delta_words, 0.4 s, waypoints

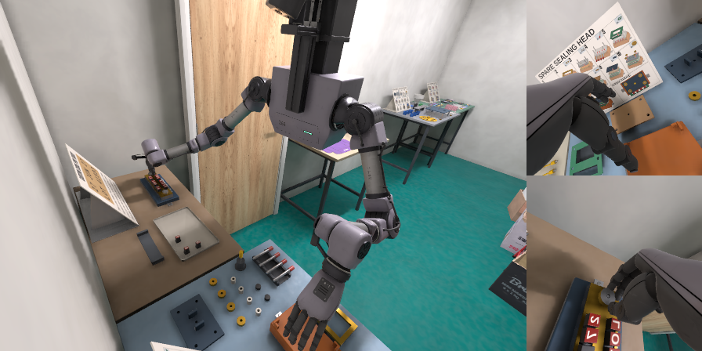R -556 736 1194, 0 100 1, -41 0 91, 9, tips 8 33 123, 22 61 125, 5 53 122, -12 42 56, -28 40 51. L 150 597 345, 0 100 0, 69 0 72, 96, tips 15 12 123, 26 -105 124, 5 -106 125, -16 -106 122, -40 -102 103. Base. Camera 795, 4 51 86, 100 -8 0

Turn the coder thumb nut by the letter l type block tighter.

R left 4 up 1 near 3 tipaway 0 open 3t500498500i500502500m500501500r500499500l500500500 L left 2 up 1 near 1 tipaway 0 B500500500
